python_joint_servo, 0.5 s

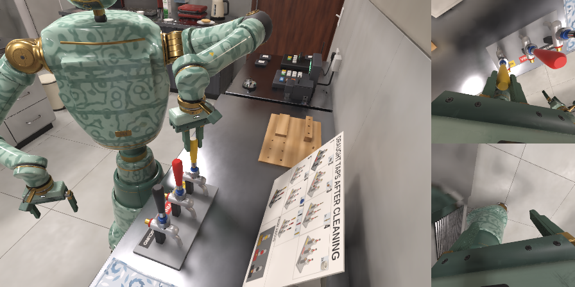R joints 18 46 -45 116 77 -109 84, 327 -250 822, 0 0 -100, 0 -100 0, 110. L joints 126 46 -119 111 136 -93 102, 432 224 1121, -1 0 -100, 29 -96 0, 26. Torso joints 391. Base. Camera 987 142 1561, -76 20 -61, 24 97 2
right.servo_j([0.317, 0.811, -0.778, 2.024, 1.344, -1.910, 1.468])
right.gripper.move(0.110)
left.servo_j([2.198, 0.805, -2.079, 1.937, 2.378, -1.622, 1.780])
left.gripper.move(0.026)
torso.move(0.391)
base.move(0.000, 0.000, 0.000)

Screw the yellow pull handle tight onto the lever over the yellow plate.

left.servo_j([2.033, 0.851, -1.867, 1.933, 2.366, -1.786, 0.891])
left.gripper.move(0.018)
